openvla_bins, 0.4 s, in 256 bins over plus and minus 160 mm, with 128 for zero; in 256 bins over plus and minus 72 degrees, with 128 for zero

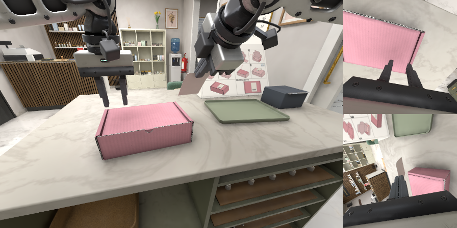R 77 -114 355, -21 26 94, 19 96 -23, 0. L -149 -35 348, -4 84 54, -96 13 -27, 36. Base. Head -12 27. Camera 1122, 0 -89 -45

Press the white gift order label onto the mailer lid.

65 139 110 127 127 127 2 128 128 128 128 128 128 83 128 128 128 128 128
